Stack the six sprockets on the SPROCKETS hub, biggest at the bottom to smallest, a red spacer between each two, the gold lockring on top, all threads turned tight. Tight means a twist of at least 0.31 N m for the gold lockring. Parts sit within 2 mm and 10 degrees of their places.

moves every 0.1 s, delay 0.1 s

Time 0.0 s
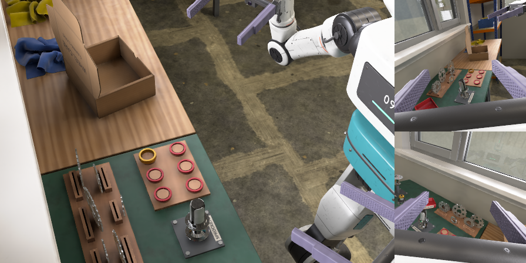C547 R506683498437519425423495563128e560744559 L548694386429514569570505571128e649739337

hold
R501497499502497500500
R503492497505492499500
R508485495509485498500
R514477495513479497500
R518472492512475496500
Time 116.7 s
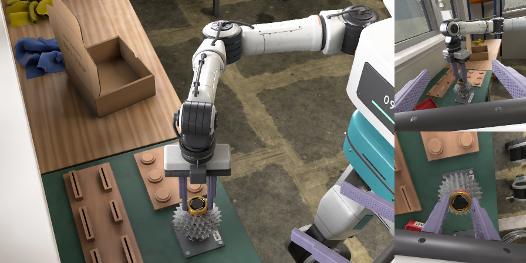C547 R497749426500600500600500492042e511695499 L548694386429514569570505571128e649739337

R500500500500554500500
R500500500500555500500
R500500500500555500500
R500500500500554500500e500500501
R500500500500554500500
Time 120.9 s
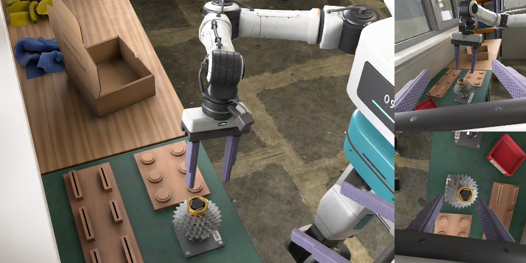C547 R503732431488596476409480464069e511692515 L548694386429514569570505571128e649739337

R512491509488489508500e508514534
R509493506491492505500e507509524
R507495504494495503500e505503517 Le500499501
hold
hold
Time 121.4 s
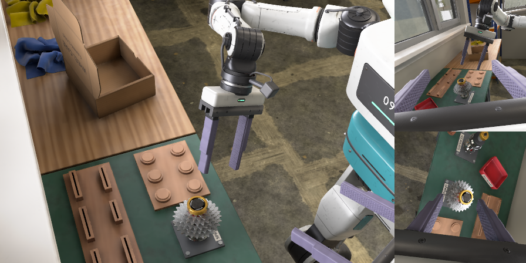C547 R509727435482588456418462457069e515697533 L548694386429514569570505571128e649738337

hold
hold
hold
hold
hold
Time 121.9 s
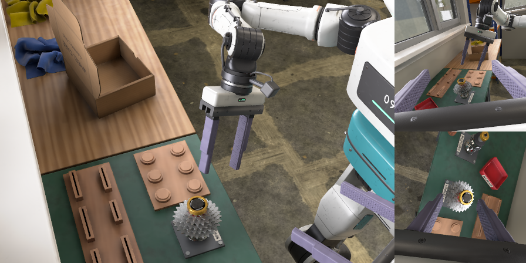C547 R509728435483588456418462456069e515697533 L548694386429514569570505571128e649739337

hold
hold
hold
hold
hold
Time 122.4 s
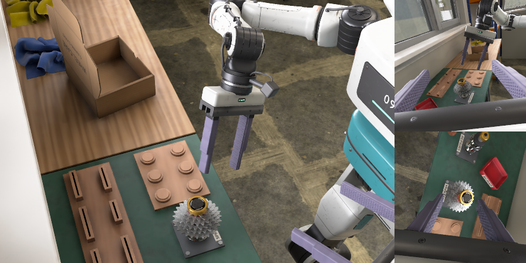C547 R509728435483588456418463457069e515697533 L548694386429514569570505571128e649739337

done
